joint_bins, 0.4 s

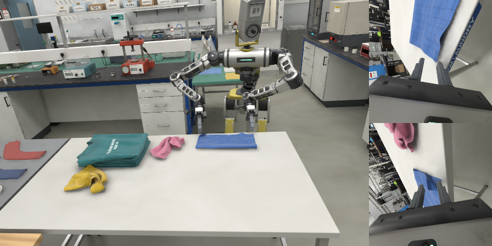R joints 31 63 -63 115 10 -41 154, 487 -242 842, 77 17 -62, -60 -13 -79, 32. L joints 78 14 -121 113 21 -95 38, 434 63 842, 77 17 -62, -61 -13 -79, 32. Torso joints 418. Base. Camera 1900 124 1571, -86 -28 -42, -27 96 -8

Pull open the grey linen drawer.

150 145 125 147 184 106 101 87 140 147 145 155 156 131 116 88 128 128 128 128
